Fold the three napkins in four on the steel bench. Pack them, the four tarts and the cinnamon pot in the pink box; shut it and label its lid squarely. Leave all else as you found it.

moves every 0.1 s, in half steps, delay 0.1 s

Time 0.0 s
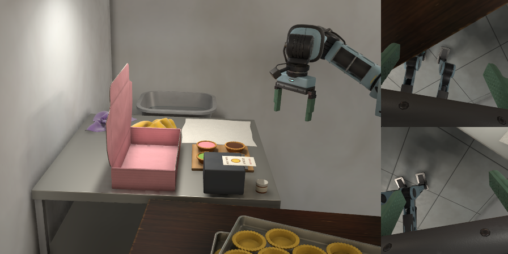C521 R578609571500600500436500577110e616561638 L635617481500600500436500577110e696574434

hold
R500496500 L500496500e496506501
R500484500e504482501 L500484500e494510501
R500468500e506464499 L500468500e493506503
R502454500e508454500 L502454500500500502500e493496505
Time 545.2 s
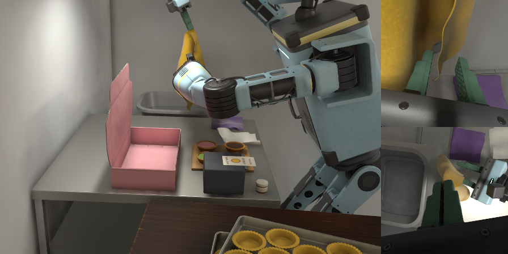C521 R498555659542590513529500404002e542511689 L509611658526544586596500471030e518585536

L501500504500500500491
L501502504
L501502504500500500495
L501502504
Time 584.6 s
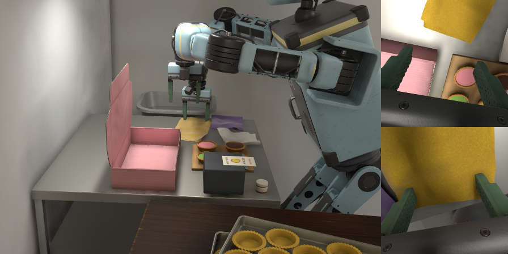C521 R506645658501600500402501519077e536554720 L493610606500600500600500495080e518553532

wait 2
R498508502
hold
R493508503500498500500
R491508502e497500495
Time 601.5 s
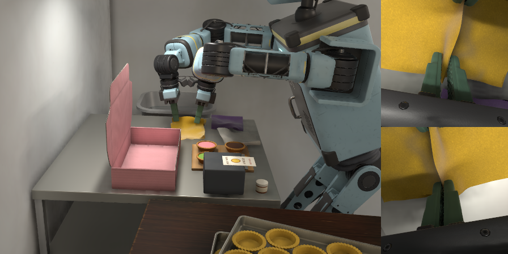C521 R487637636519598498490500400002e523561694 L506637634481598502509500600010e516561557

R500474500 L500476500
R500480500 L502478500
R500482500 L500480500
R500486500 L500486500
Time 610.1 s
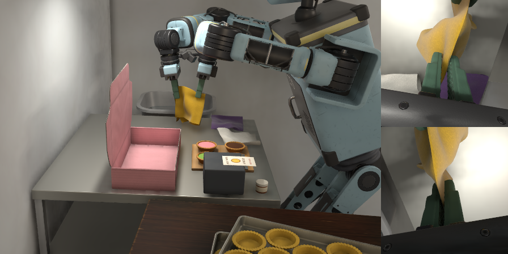C521 R487616638519598498490500400003e525551698 L506614636481598502509500600010e518550557

hold
hold
R500504502504500501500 L500504502504500499500
R499506504508500500500 L501508504509500498500e498502489
R501508504513500499500 L501510504511500498500
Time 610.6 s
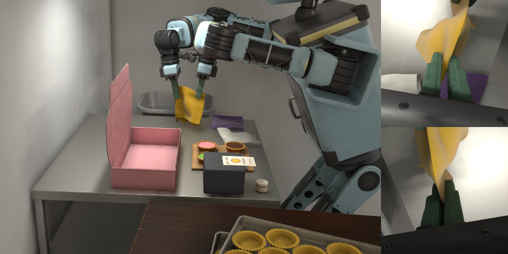C521 R487617638519598500490502400003e525551697 L506614636481598504509498600003e518550556

R501510504515500499500 L501510504513500499500
R501512504515500499500 L501512504515500499500
R501512504513500499500 L501512504515500499500
R502514500511500498500 L502514498513500499500
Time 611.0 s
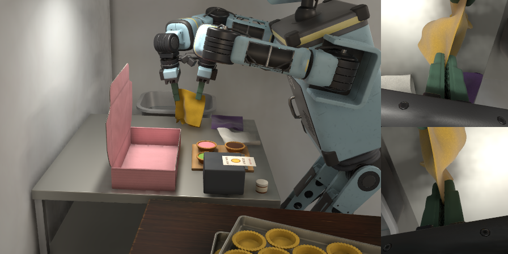C521 R487619639520597510491512401003e523551692 L507616637482598513509488599003e517553552

R504514493511500498500 L502514492510502500500
R503512484510502500500 L501514484508502500500
R503512478508502500500 L503514478508500500500
R502514474508500500500e494500462 L504514472509500498500
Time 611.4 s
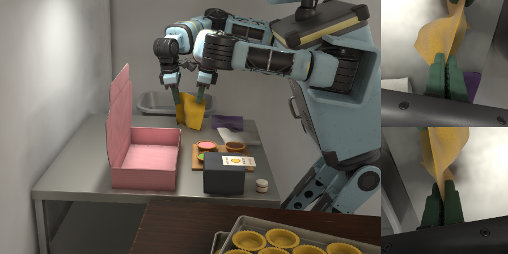C521 R488621638521596516490518402003e522552688 L507619635483596520510482598003e516555547

R503516470508500500500 L503516470509502498500
R503514470508502500500 L501516469506502499500
R500514471506502499500 L501516469506502499500
R500516473506502499500 L500516473506502499500
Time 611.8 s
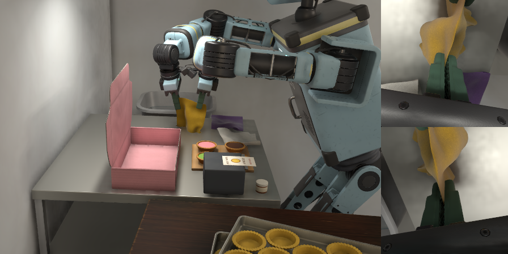C521 R488625631521595522489525404003e520554678 L507623628484595526511475596003e516559536

R500518473506502499500 L500518473506502499500
R500518473506502499500 L500520473506502499500e506510464
R499520475506500499500 L498522473506500499500
R499520475506500499500 L498522473506502499500
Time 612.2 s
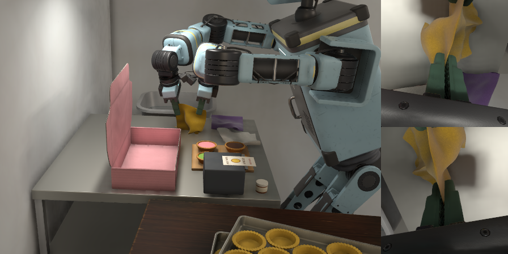C521 R488628626522594526488529405003e520557672 L507626623485594530512471595003e517562530

R499520475506502499500 L500522473504502499500
R499520475506502499500 L499520475504502499500
R499518477506502499500 L499520477506502499500
R498518479 L499520475
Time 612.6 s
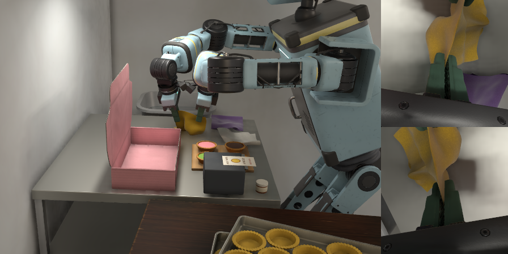C521 R488633620523592530488534407003e520562661 L507631617486593535513467593003e519566521

R499518477504502501500 L499520477504502499500
R498518479504504499500 L498520479504502499500
R500518480 L499520477504502499500
R500516482504502501500 L500518480
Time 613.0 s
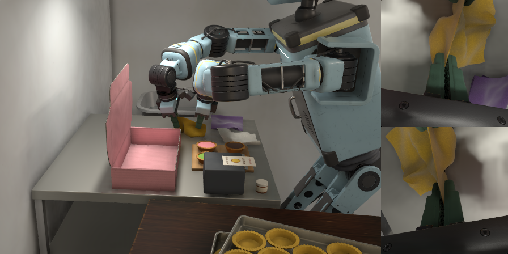C521 R487637615525591532486537408003e521566654 L507636612487591538514463592003e522570515

R502516482504502501500 L500516480502502500500
R501514486 L500514484504504499500e508502481
R499510487502502498500 L499514485e508502483
R498510491504502499500 L498512489
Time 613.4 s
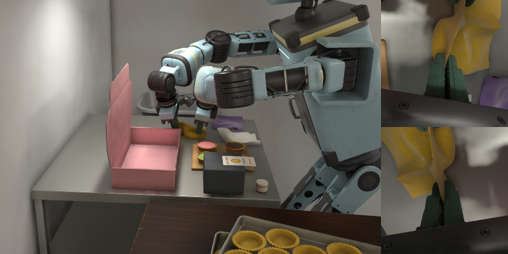C521 R487640612525591534485538409003e522569649 L507639608488591540515462591003e523571511

R500508492 L500510492502502500500
R499508494502502500500 L500510492
R499506496 L499508494502502500500
R501504496 L501508496
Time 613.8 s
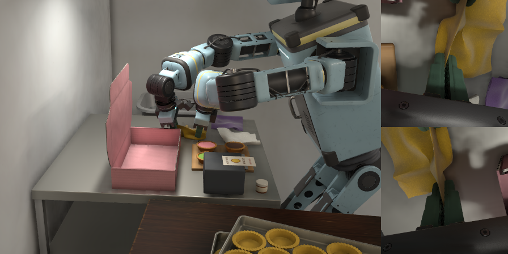C521 R487642610526590535484540410003e524572645 L506641606488590542516460590003e524572509

R501502496502502500500
L500502498500500498500
hold
hold
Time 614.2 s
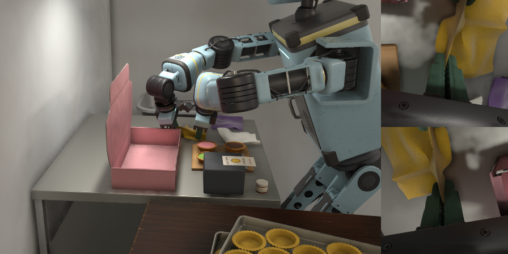C521 R487642609526590536483541411003e525573643 L506642606489590543517459590003e525573508

hold
R500502500498500500510 L500502500500500500506
R500502500498500500513 L500502500500500500513
hold
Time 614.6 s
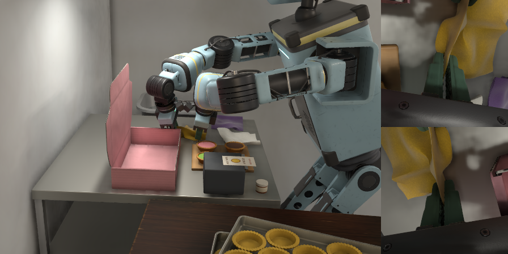C521 R487642610526590535483540410011e525573643 L506642606489590543517459590013e525573508

R500502500500500500508 L498500500500500502508
hold
R498500498498500500500 L500500498498500500500
R499498494496500499500 L501498494496500499500
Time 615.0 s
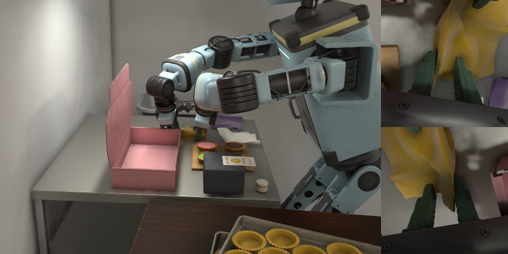C521 R487643609526590535483540410024e525573643 L506642605488590542517460590024e525573508

R500492490496500501500 L500492490494500501500
R500486484493500503500 L500486484491500502500
R498480479489500502500 L498482479489500502500
R501476478487500501500 L499478477487500501500
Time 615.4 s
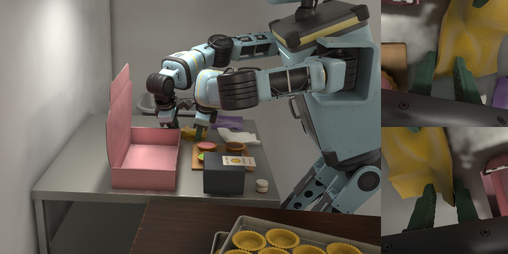C521 R487640606525592530482535408024e524571644 L506639602487592537517466592024e525570507

R500474480485500503500 L500474480485500503500
R498472483483500502500 L500472484485500503500
R499470487485500503504 L499472487485502503504
R499466494487506503500 L500468492487506501500e495466511
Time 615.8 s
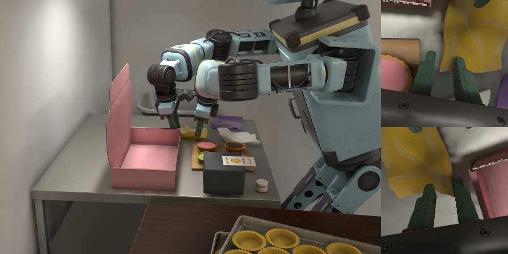C521 R487634602523595519482524405028e522566650 L506634598486595527519476595026e524564508

R500462502491512502500 L501464496489510502504e495464511
R500458510491514502500 L500460500491514502500e498468510
R501458513491514502504 L502458500491516502500e498472510
R499462514489516502500 L500462502491516502500e497474512
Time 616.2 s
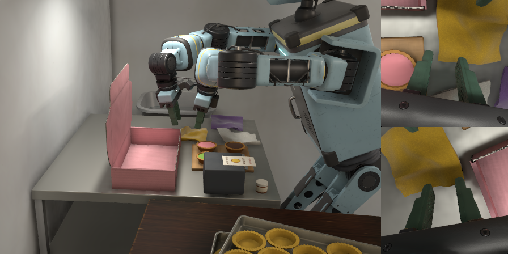C521 R487625603522597510472516405032e521560658 L506625598486597521528483595030e524556510

R501476515491518502500 L502474500491518502500e498482510
R499480514493520503500 L498480502493520503500e500482508
R503492515496522501500 L499492504496522501503
R506496518498526502500 L499496506498526502500
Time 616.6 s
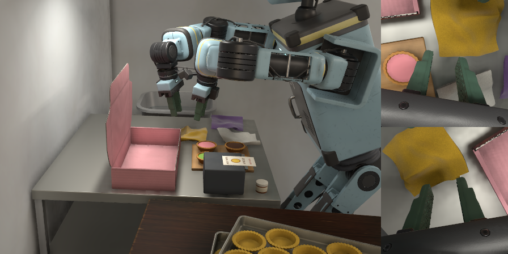C521 R487621606522598503460511409032e520557665 L506621598487597518540488591030e524554512

R508496520500530502503 L499496506500528502500
R508494520498532502500 L497494505499530504500
R512496521498532502500 L496494507497532503500
R511496523497532503500 L496494509497534503500
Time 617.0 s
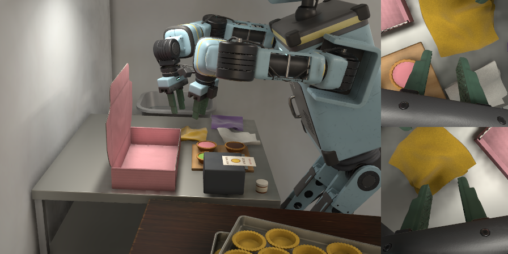C521 R489620611520598496438509422035e520556677 L505620600489597520561491578033e523554513

R513494523497534503500 L496496509497536503503
R515494524497536503500 L496498509497536503500
R515496524497536503500e508486547 L494496509498536502500
R513498523498536502500e511482543 L494496509498536502500e495496511
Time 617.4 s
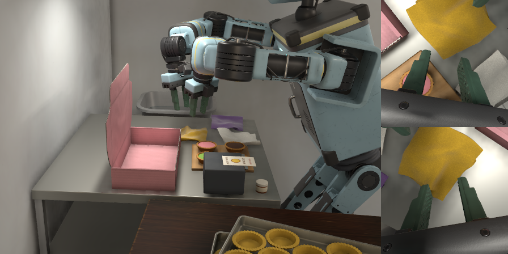C521 R492619615516598490422506438035e521554685 L505619601492598520578494562036e523554514

R515498524500536502503 L494496511497534503500
R516494522497534503500 L494496511499534504500
R516498522497532503500 L496500509500534502500
R514498521498532502500 L494498509497532503500
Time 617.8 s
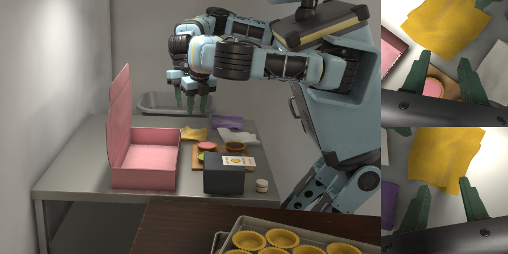C521 R495618620510598485408503461038e524551695 L503618603496598521592496539036e522554516

R514498519500530502500 L494498509497530503503
R513500517500526502500 L494498507498526502500
R513498517498524502500 L497498505498524502500
R511498515498522502500e513484523 L496498507500522502500
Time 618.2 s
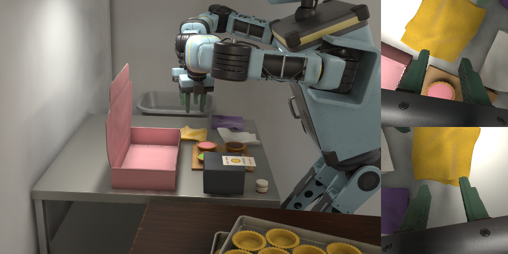C521 R499618625505598482401502484038e528549703 L502618605498598519599498516039e520555519

R510500512500518502503e511486517 L496500507500518502500e498494508
R508500510500514502500 L495500503500514502500
R505500507500510502500 L496498501500510502500
R501500504500506500500 L500502502500506500500
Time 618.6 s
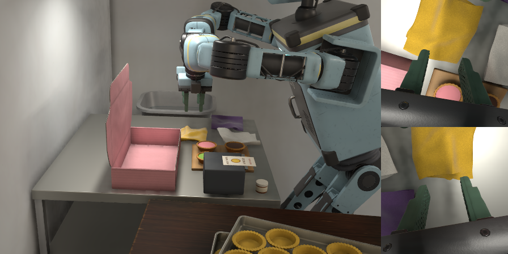C521 R500618627501598481400500494041e529547706 L501618606499598519600500506039e520555521

hold
R500500500 L500500500
hold
R502502498 L500500500
R507508497500502500500 L506508499500502500500
R513516499500504500500 L511516498500504500500
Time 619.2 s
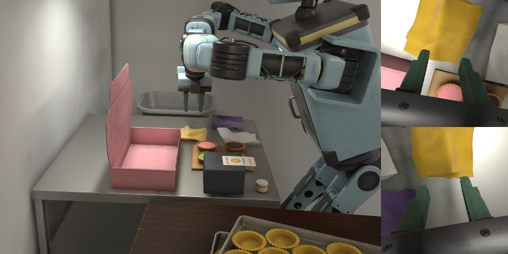C521 R501618627501598481400500496041e530547707 L501618607500598519600500504039e520555521

R517524498500504500500 L515524499500504500500
R519528496500504500500 L516528500500506500500
R522532495500506500500 L519532498500506500500
R524534495500506500500e497508497 L519534496500506500500
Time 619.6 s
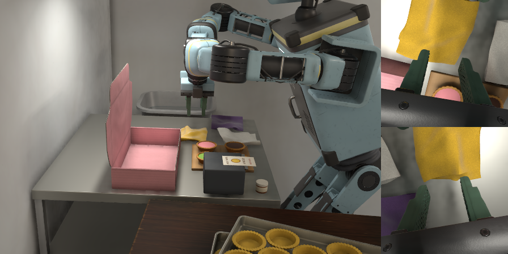C521 R505623626500598481400500500041e529549707 L505623606500598519600500500039e520558520

R524534493500506500500e497506497 L517536498500506500500
R522534495500506500500e495506493 L517536498
R517532496e495514495 L515532499500504502500
R515532497500502500500e495516495 L513532499
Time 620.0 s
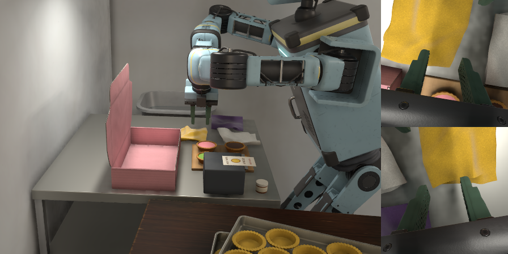C521 R509631625500598481400500504041e528551706 L509631606501598519600500496039e520563520

R511528496 L511528498
R509528496 L509528496
R507526495 L507526495
R505524497 L505524497
